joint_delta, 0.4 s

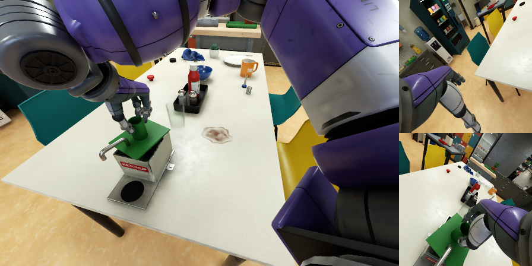R joints 159 29 -112 115 -93 101 -44, 508 -131 167, 3 0 -100, 54 -84 2, 30, tips 15 24 124, 24 70 125, 5 68 125, -10 40 59. L joints 123 69 -52 127 78 -97 53, 477 249 235, 0 0 -100, -100 0 0, 96, tips 15 12 123, 21 -106 124, 4 -106 125, -13 -107 122. Torso joints 253. Base. Head -42 43. Camera 193 -55 399, 54 -49 -68, -67 -74 0

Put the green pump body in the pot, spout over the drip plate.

R500549516564423464409485t502521494i498488497m500490496r500501497 L501499500500500499500500 B500500500
